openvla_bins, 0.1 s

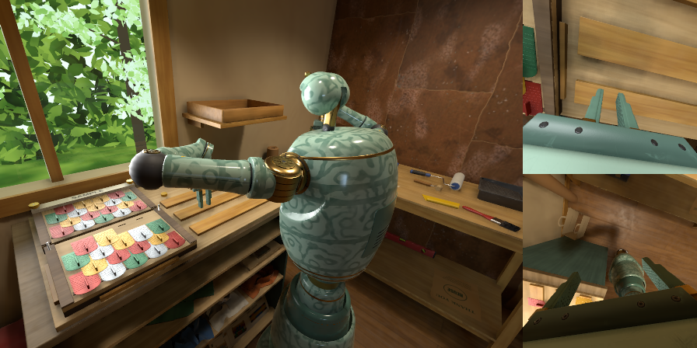R 324 -167 1261, -7 92 39, 97 15 -19, 110. L -220 113 902, -5 93 37, 69 -24 68, 24. Base. Camera 567, 6 -92 -40

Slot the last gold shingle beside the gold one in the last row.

128 128 128 128 128 128 255 143 124 138 128 128 128 55 128 128 128
